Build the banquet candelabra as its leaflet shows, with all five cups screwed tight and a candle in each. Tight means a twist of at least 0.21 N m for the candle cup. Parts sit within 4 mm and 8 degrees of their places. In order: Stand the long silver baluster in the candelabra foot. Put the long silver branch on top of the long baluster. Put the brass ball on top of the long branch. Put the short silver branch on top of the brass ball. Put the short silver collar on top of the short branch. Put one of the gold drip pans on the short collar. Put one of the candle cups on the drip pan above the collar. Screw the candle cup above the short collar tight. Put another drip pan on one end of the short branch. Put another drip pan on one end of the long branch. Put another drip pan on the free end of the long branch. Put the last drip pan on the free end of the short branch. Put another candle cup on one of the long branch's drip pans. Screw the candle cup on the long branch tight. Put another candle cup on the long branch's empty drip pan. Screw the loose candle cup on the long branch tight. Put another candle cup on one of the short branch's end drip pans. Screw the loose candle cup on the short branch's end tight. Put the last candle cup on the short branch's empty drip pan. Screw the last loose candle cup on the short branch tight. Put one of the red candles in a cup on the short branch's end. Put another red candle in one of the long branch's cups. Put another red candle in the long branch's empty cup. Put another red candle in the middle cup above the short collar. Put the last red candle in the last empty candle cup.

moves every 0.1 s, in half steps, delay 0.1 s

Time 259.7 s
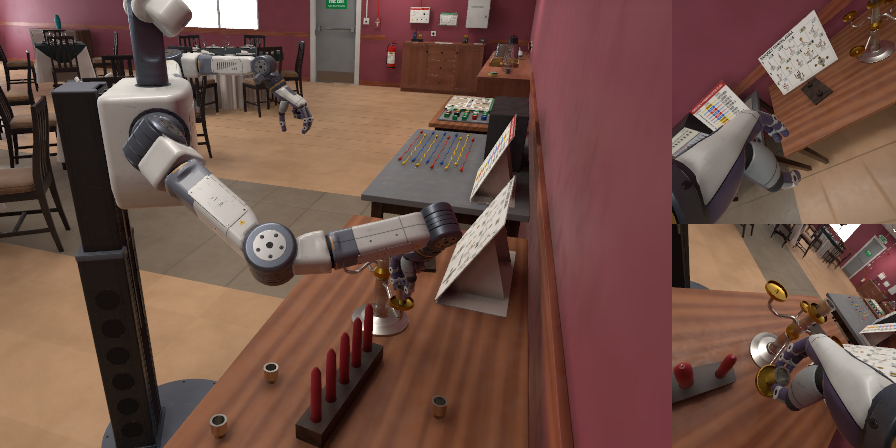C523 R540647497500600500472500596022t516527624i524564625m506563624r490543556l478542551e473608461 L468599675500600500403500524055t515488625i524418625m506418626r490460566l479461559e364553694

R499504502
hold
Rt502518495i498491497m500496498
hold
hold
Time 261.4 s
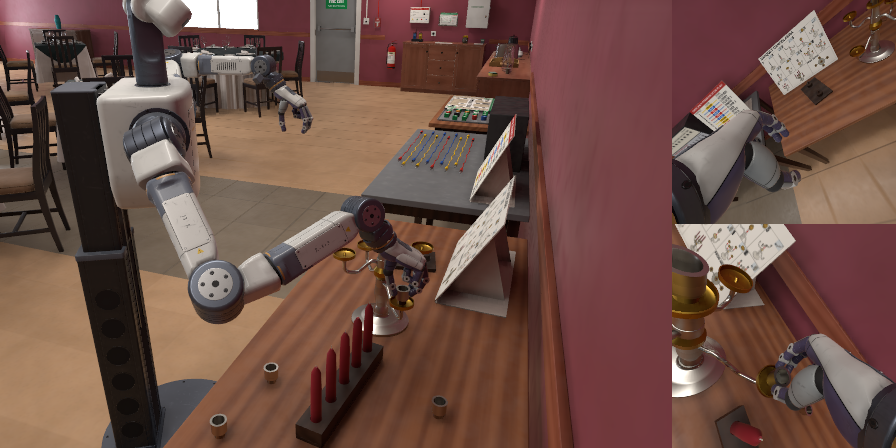C523 R540647496500600500600500498022t515527624i524564625m506563624r490543556l478542551e450624452 L468599675500600500403500524055t515488625i524418625m506418626r490460566l479461559e364553694

R501504498498612499500
R500504500498610499500
R498502499497594501500
R500502500499570502500t504517495m500495499
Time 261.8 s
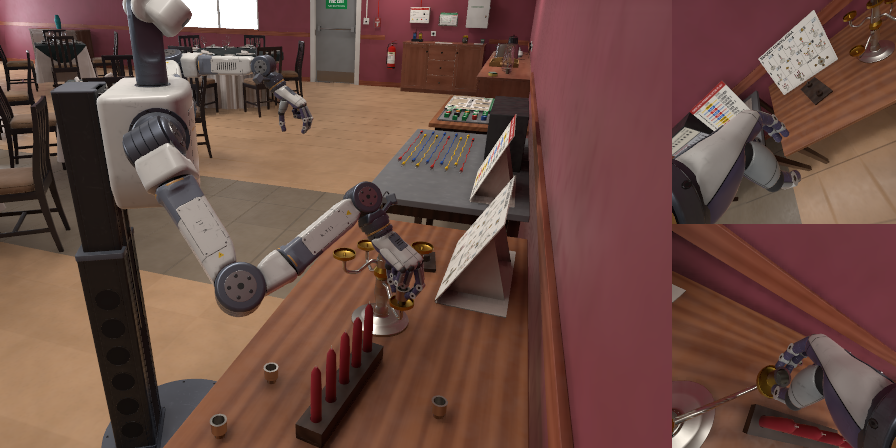C523 R540647496501600501573500431022t515527624i524564625m506564624r490543556l478542551e458631469 L468599675500600500403500524055t515488625i524418625m506418626r490460566l479461559e364553694

R500498500499540502500
R498494499
R499492497500504500500
R501494498500502500500
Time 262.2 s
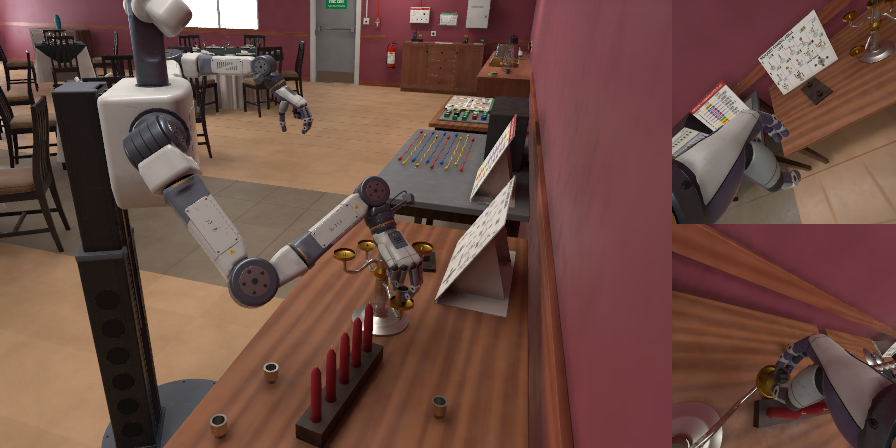C523 R540647496500600500559500419022t516527624i524564625m506563625r490543556l478542551e461631474 L468599675500600500403500524055t515488625i524418625m506418626r490460566l479461559e364553694

hold
hold
Rt501509498i499494499m500497499
Rt500501500i500499500m500499500
Rt500498500i500502500m500502500
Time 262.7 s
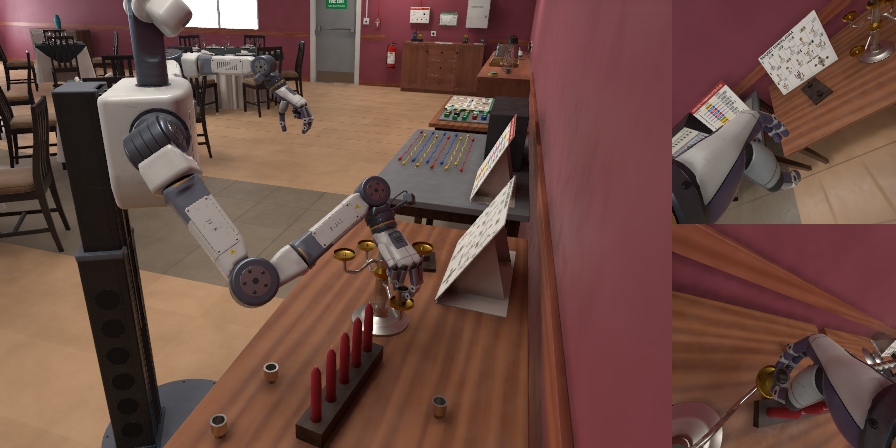C523 R540647496500600500559500419023t516526625i524564625m506564625r490543556l478542551e461631474 L468599675500600500403500524055t515488625i524418625m506418626r490460566l479461559e364553694

Rt500497500i500504500m500504500
Rt500496500i500507500m500508500r500499502l500499501
Rt500496500r500498504l500498503
Rt499498500r500497505l501498506
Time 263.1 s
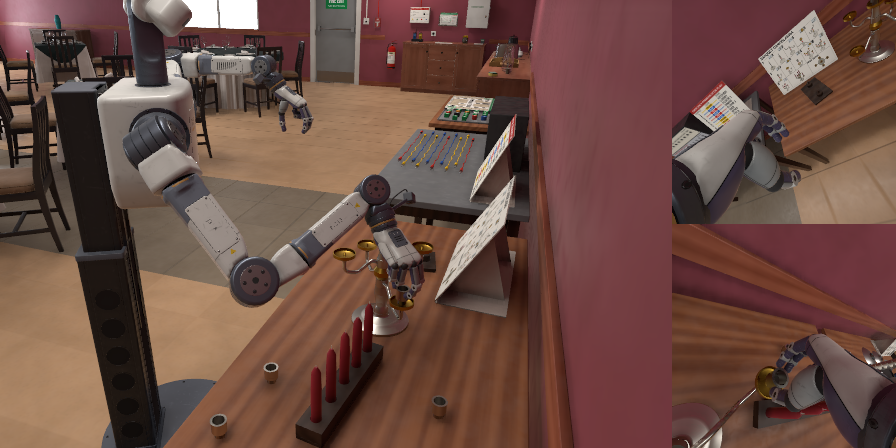C523 R540646496500600500559500419034t516521625i524571625m506571625r490542558l478541552e461631474 L468599675500600500403500524055t515488625i524418625m506418626r490460566l479461559e364553694

Rt499500500i499501500r500499506l500499503
R499502502500490500500l500500502
R499502502500470500500r500500504l500500502
R500502500500444500500r500500502
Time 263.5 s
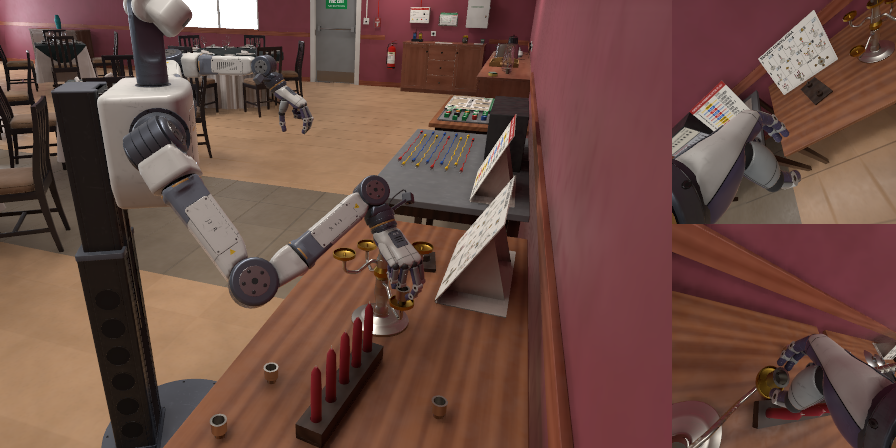C523 R540647496500600500566500425036t515521625i524572625m506572625r490541564l478540556e460631472 L468599675500600500403500524055t515488625i524418625m506418626r490460566l479461559e364553694

R501500498500416500500r500500502
R498502499500398500500l500500502
R498502499500390500500
R499500502501390498500
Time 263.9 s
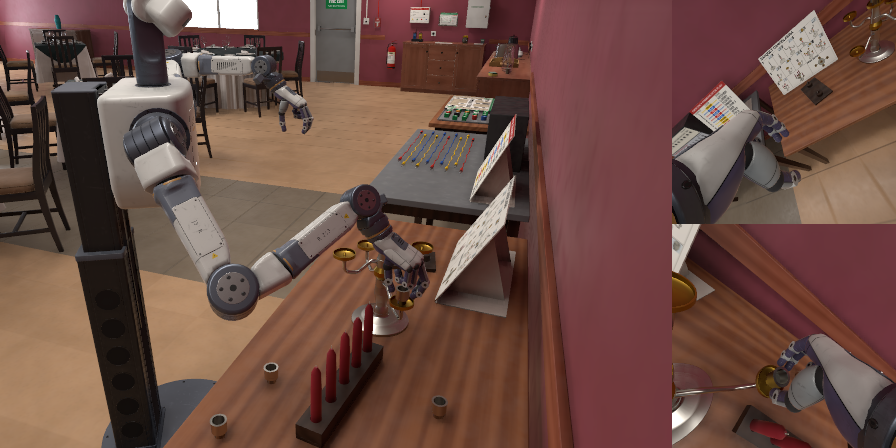C523 R540647496499600499598501483036t515521625i524572625m506572625r490541566l478540559e452627456 L468599675500600500403500524055t515488625i524418625m506418626r490460566l479461559e364553694

R500500500503390499500l501499501
R500502500502392501500
R503500499503392499500
R503500499503392499500
